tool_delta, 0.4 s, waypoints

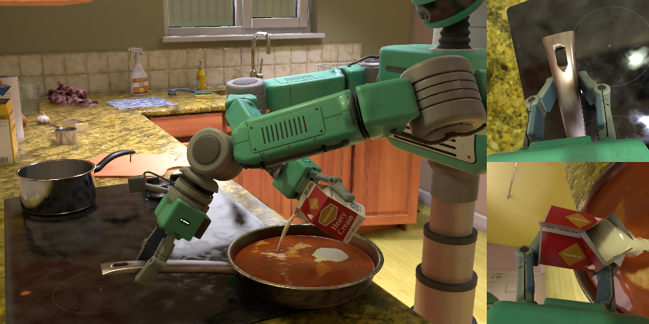R 161 342 918, 58 38 -72, -47 88 9, 55. L -160 393 793, -54 82 -19, -33 0 95, 28. Base. Camera 455, 0 26 96, 100 1 0

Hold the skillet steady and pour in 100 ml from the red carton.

R500502499507500506497 L499500501500500500490 B500500500
